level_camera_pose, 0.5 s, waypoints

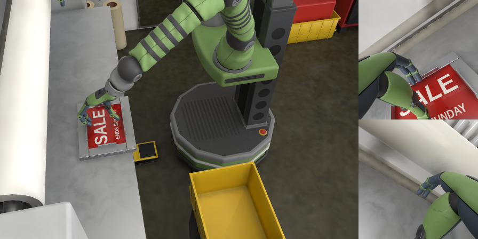R -375 750 1236, 0 100 0, -98 0 -21, 118, tips 15 -28 141, 23 110 144, 6 110 144. L -267 955 818, -3 100 0, 98 3 21, 80, tips 15 7 144, 24 -88 144, 6 -89 144. Camera 1930, 0 76 65, 100 1 0
R406687559500600500402500479118t500500500i500500500m500500500 L433739455497600500598503521080t500500500i500500500m500500500

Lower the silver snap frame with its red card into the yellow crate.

L439743456497600500598503521065t500493501i500507500m500507500
